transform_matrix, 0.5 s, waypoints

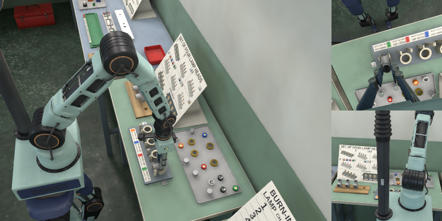R 408 8 81, -1 0 -100, -5 100 0, 25. Base. Camera 203 -697 1182, 20 65 -73, 97 -25 4
matrix: -0.999 -0.049 -0.009 0.408 -0.049 0.999 0.000 0.008 0.009 0.000 -1.000 0.081; gripper: 0.025
base: 0.000 0.000 0.000

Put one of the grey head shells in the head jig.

matrix: -0.999 -0.050 -0.009 0.408 -0.050 0.999 0.000 0.008 0.009 0.000 -1.000 0.081; gripper: 0.048
